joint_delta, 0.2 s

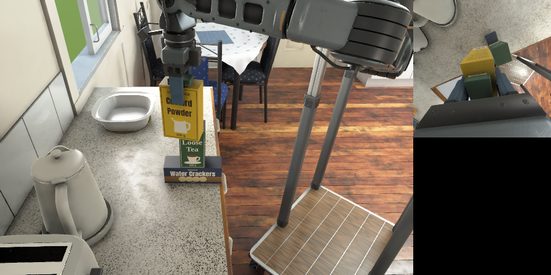R joints -13 111 87 91 69 92 -19, 788 -296 344, 0 0 -100, -86 -51 0, 54. Torso joints 414. Camera 1232 198 694, -60 -55 -59, -68 73 1

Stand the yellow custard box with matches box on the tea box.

R515508475543488507346492
